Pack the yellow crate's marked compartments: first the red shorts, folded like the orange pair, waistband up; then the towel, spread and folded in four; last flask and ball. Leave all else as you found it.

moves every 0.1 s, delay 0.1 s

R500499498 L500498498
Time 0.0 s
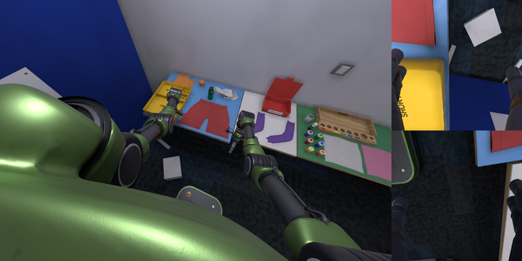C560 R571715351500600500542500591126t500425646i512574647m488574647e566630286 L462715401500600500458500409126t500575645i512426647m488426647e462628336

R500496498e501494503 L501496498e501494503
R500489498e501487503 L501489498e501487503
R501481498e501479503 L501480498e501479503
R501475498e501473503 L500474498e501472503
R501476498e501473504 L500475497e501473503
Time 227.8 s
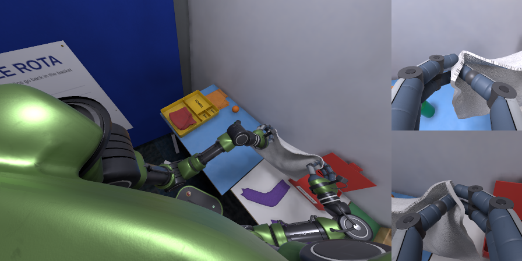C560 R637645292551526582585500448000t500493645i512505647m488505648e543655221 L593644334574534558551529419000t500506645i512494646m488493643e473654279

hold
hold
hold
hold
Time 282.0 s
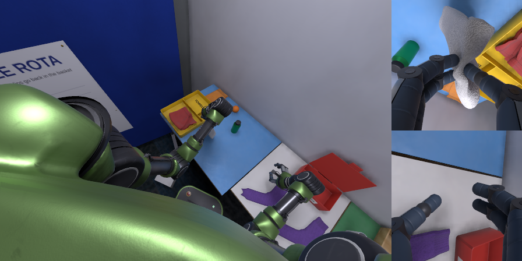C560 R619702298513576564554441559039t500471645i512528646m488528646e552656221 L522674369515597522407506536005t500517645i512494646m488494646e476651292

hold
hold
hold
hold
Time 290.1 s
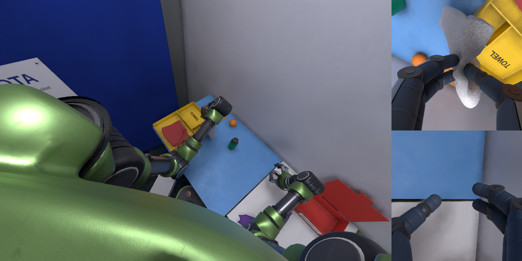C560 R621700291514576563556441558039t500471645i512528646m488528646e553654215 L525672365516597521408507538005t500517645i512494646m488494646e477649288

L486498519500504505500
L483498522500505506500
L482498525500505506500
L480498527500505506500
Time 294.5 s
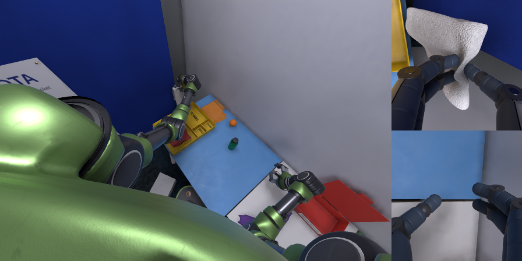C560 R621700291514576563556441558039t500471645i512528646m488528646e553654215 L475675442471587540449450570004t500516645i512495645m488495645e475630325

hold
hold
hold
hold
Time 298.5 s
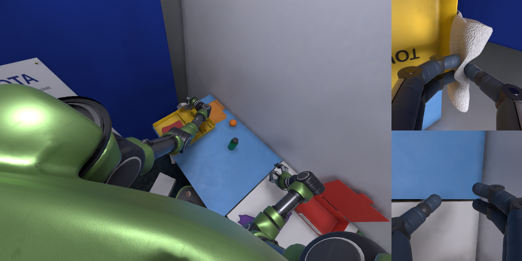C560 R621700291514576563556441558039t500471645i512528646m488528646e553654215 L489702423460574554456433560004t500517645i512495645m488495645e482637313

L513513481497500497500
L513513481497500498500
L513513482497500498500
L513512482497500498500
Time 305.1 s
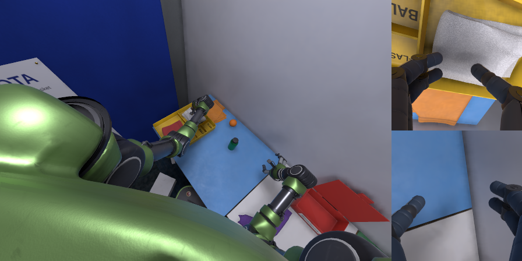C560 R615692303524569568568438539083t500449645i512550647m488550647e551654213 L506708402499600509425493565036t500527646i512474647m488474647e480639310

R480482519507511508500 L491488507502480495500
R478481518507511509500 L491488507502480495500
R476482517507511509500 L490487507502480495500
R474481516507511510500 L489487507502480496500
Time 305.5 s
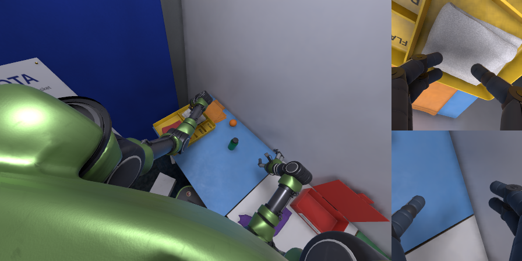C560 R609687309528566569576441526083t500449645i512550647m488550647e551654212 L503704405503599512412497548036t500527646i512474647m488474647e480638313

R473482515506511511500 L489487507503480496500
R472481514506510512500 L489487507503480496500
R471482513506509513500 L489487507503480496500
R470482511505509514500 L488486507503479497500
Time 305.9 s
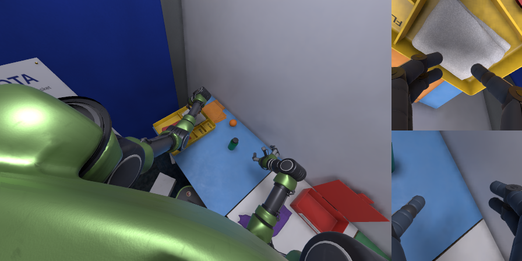C560 R601681315529565570585449512083t500449645i512550647m488550647e550654209 L500700408505599515404500527036t500527646i512474647m488474647e479636315

R469483510505509515500 L487486506502479497500
R468483508504508515500 L487485506502479497500
R468483507503507515500 L487485505503480498500
R468484506503507515500 L486486505503480498500
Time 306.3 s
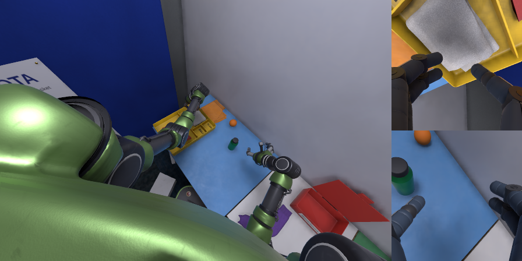C560 R592676319526565571592462501083t500449645i512550647m488550647e550654207 L497696410505598519400504505036t500527646i512474647m488474647e479634319

R468485504502506515500 L485486505503480499500
R469486503502506515500 L485485505503480499500
R470486502501505514500 L486485504502481499500
R472487501501504514500 L486486503502481499500
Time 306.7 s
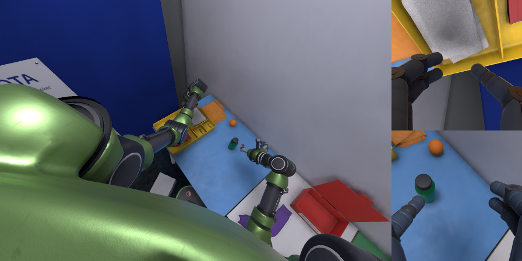C560 R582671321521567571597477493083t500449645i512550647m488550647e550653206 L492692412502597523402506483036t500527646i512474647m488474647e478632321

R473488500500504513500 L485486503502481499500
R475489500500503512500 L485485503503481500500
R477490499500503511500 L485485502503482501500
R480491498500502510500 L486486501502483501500
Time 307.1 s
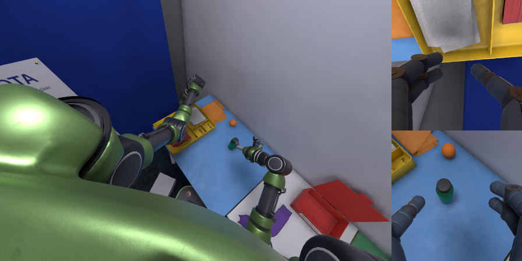C560 R573667321515570570599491488083t500449645i512550647m488550647e550653204 L488688414498597526407507464036t500527646i512474647m488474647e477630324

R487494498 L489490500501488500500
hold
R497498499 L497497499500497500500
hold
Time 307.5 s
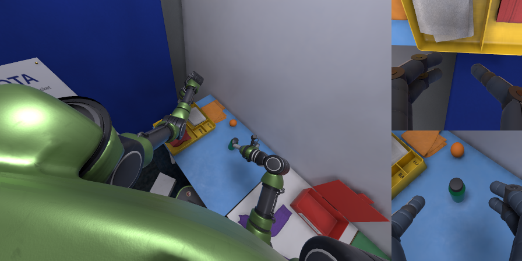C560 R568665321510571570599499486083t500449645i512550647m488550647e550653203 L484684414493596527414508450036t500527646i512474647m488474647e476629326

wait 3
L500499499
R501500498
hold
hold
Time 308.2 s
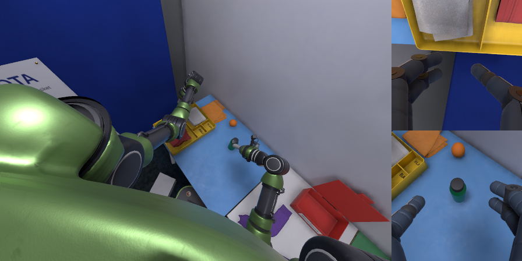C560 R568665321510571570599500487083t500449645i512550647m488550647e550653203 L484684414493596526414507449036t500527646i512474647m488474647e476629326

hold
hold
R500501499 L500501499
R500507499e501508502 L500506499e501506501
R500515499e501517502 L500515499e501515501
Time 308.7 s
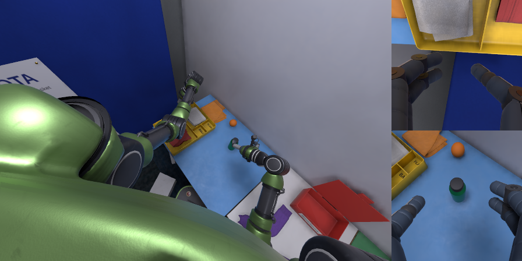C560 R568665321510571570599500487083t500449645i512550647m488550647e550653203 L484684414493596526414507449036t500527646i512474647m488474647e476629326

R500525499e501525502 L500524499e501524501
R500532499e500529500 L500532499e500528501
R500535499e500530500 L500535499e500529501
R500533499e500530500 L500532499e500529501
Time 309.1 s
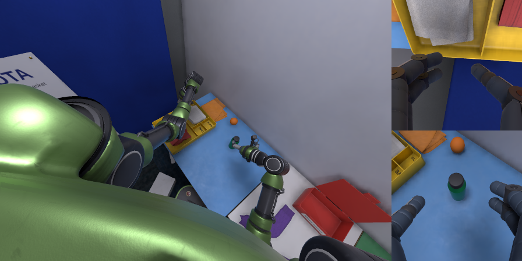C560 R566670324509571570599500488083t500449645i512550647m488550647e550656206 L480689416492596526415507448036t500527646i512474647m488474647e474631328

R500530499e500530501 L500530499e500529501
R500529499e501530502 L500528499e500529501
R500529499e501530502 L500528499e500529501
R500527499e501530502 L500526499e500529501
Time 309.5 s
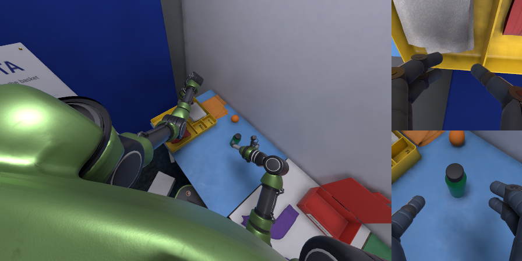C560 R566671324509571570599500488083t500449645i512550647m488550647e549656205 L480690416493596526415508449036t500527646i512474647m488474647e474631328

R500521499e501529504 L500521499e500527501
hold
R500505499
hold
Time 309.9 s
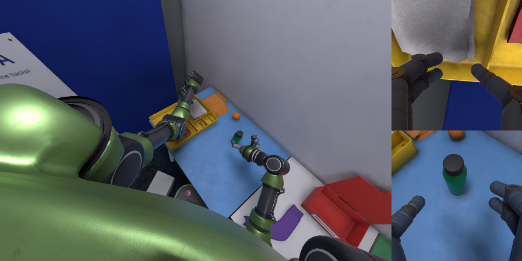C560 R565667326509571570599500487083t500449645i512550647m488550647e548655208 L480686419493596526414508449036t500527646i512474647m488474647e473630331

hold
hold
L499503499
L499506500
L498510501499500499500
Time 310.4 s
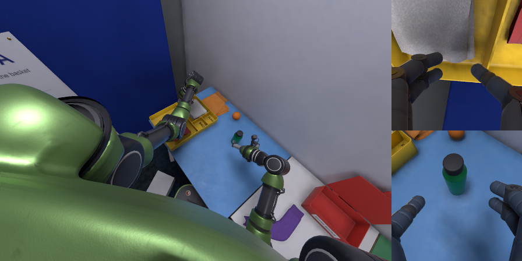C560 R567666325509571570599500488083t500449645i512550647m488550647e550654207 L481685417493596526415507448036t500527646i512474647m488474647e474629329

L498512502
L498514503498500498500
L498515503
L498515504498500498500
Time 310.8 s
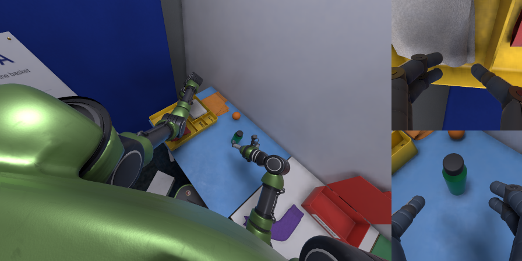C561 R567666325509571570599500488083t500449645i512550647m488550647e550654207 L481688418494597525415508448036t500527646i512474647m488474647e474628330

L498516504498501498500
L497515503
L497514502498501499500
L497512502499500499500
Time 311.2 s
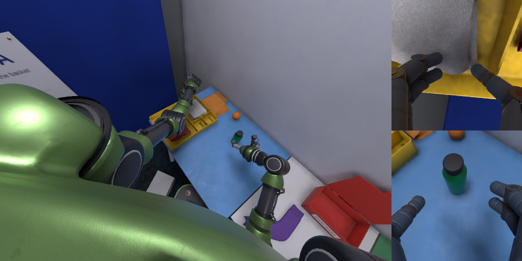C561 R567666325509571570599500488083t500449645i512550647m488550647e550654207 L480694419495597523415508449036t500527646i512474647m488474647e474625333

L498510501499500499500
L499507501
hold
L500501499
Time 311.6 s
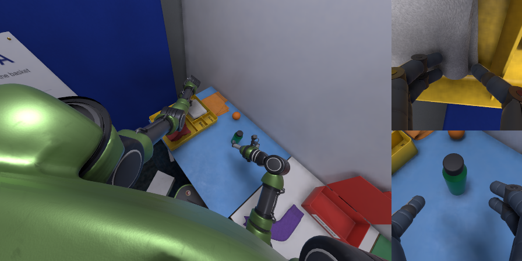C561 R567666325509571570599500488083t500449645i512550647m488550647e550654207 L479697420496598522415508449036t500527646i512474647m488474647e474622336

hold
Li500500499m500500499
hold
Lt500495500i500505500m500505500
hold
Lt500495500m500505500
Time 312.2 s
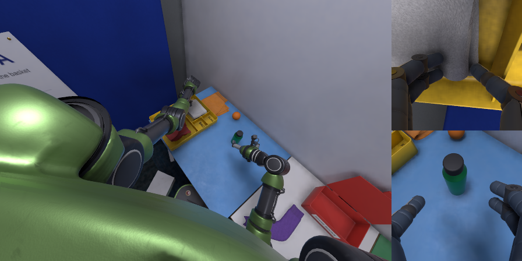C561 R567666325509571570599500488083t500449645i512550647m488550647e550654207 L479698420497598522415508449032t500525646i512476647m488476647e474622336

Lt500495500i500506500m500506500
Lt500495500i500506500m500506500
Lt500494500i500506500m500506500
Lt500494500i500506500m500506500
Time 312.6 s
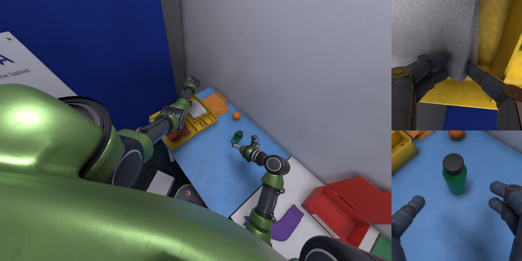C561 R567666325509571570599500488083t500449645i512550647m488550647e550654207 L479698420497598522415508449019t500519646i512482647m488483647e474622336

Lt500494500i500506500m500506500
Lt500494500i500507500m500506500
Lt500494499i500507499m500506499
Lt500494500i500507499m500506500
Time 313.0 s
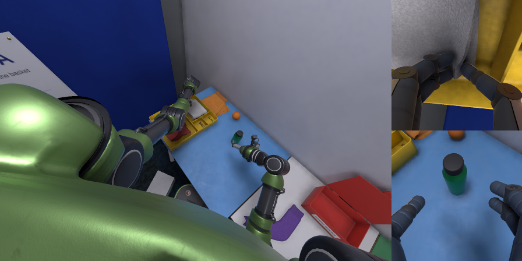C561 R567666325509571570599500488083t500449645i512550647m488550647e550654207 L479698420497598522415508449006t500512646i512488648m488490647e474622336

Lt500494500i500507499m500506500
Lt500494500i500507500m500506500
Lt500498499i500507499m500508499
Li500509498
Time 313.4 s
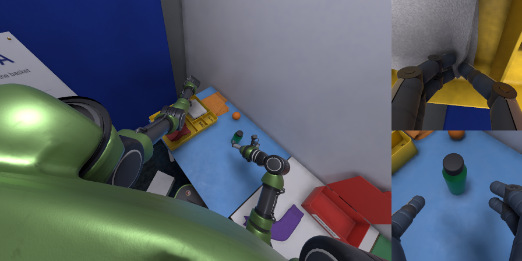C560 R567666325509571570599500488083t500449645i512550647m488550647e550654207 L479698420497598522415508449001t500510647i512491649m488492649e474622336

Lt500490496i500508496m500508496
Lt500483493i500511494m500511494
Lt500478490i500515492m500514492
Li500515493
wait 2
L500498499
L499495499
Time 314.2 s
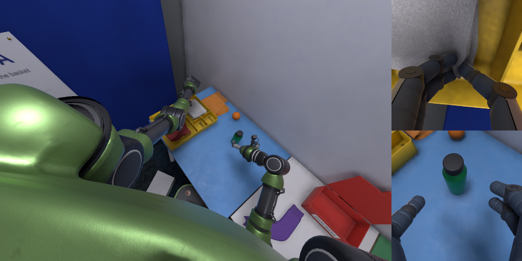C560 R567666325509571570599500488083t500449645i512550647m488550647e550654207 L479698420497598522415508449000t500509647i512492648m488494648e474622336

L499493499
L499491499
L499490498
L499489498
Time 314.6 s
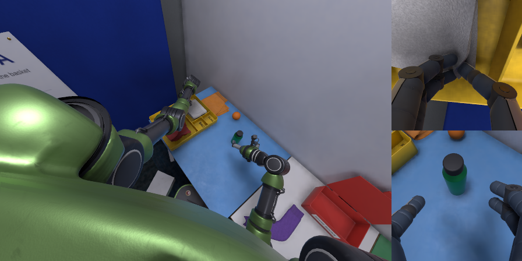C561 R567666325509571570599500488083t500449645i512550647m488550647e550654207 L479696420497598522414508449000t500509647i512492648m488494648e474623335

L498488497
L498488497
L497490496
L496491496
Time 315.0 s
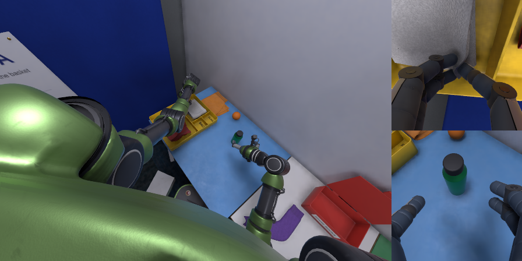C561 R567666325509571570599500488083t500449645i512550647m488550647e550654207 L479693420497598522415508449000t500509647i512492648m488494648e473624334

L495492496
L495493496
L497495497
hold
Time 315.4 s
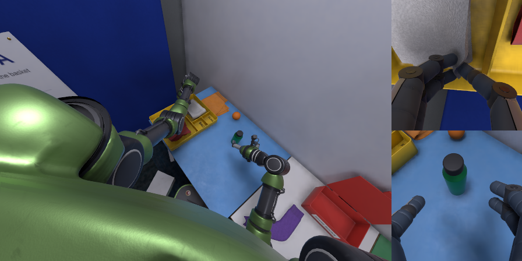C561 R567666325509571570599500488083t500449645i512550647m488550647e550654207 L478691419497598522415508449000t500509647i512492648m488494648e473626333

hold
hold
L498500498
L497501498
L495503497
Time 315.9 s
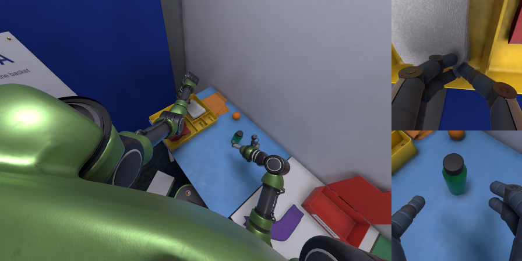C561 R567666325509571570599500488083t500449645i512550647m488550647e550654207 L477690419497598522415508449000t500509647i512492648m488494648e472626332

L495505497
L495506497
L496507497
L497507498
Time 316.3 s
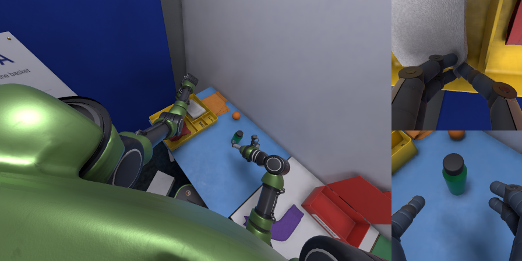C561 R567666325509571570599500488083t500449645i512550647m488550647e550654207 L476692418497598521415508449000t500509647i512492648m488494648e472627332

L497507498
L498506499
L499505499
hold
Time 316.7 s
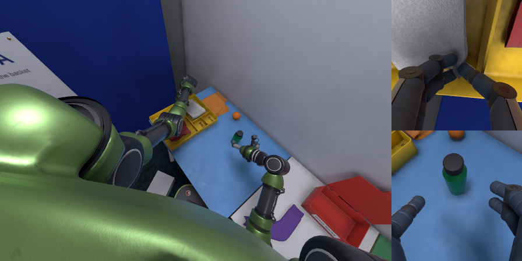C561 R567666325509571570599500488083t500449645i512550647m488550647e550654207 L475694418497598521415508449000t500509647i512492648m488494647e471628331

L500502499
hold
hold
hold
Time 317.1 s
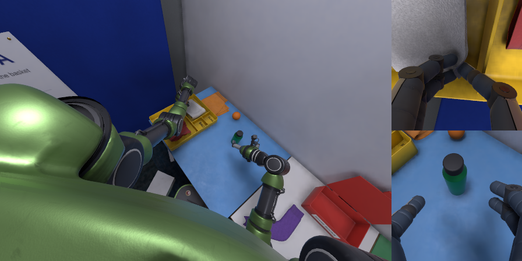C561 R567666325509571570599500488083t500449645i512550647m488550647e550654207 L475695418497598522415508449000t500509647i512492648m488494647e471627332

L500498498t500481491
Lt500489494i500508495m500507496
L500497498t500503498i500495498m500494499
Lt500513499i500487499m500485499
L500497499t500515500i500486500m500484500
Li500489500m500488500
